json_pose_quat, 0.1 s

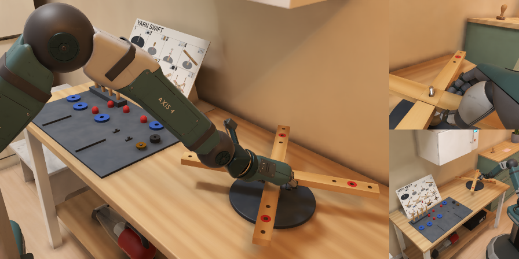R 87 -665 88, 47 -40 -79, -64 -77 1, 31, tips 14 23 124, 23 69 125, 6 69 125. Base. Camera -530 -191 655, 80 -34 -49, -39 -92 1
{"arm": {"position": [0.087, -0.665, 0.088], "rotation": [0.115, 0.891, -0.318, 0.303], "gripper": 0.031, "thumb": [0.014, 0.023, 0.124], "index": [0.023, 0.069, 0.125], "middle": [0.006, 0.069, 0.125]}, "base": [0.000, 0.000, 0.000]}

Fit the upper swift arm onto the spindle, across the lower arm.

{"arm": {"position": [0.088, -0.665, 0.088], "rotation": [0.116, 0.891, -0.318, 0.304], "gripper": 0.035, "thumb": [0.014, 0.020, 0.124], "index": [0.023, 0.072, 0.125], "middle": [0.006, 0.072, 0.125]}}
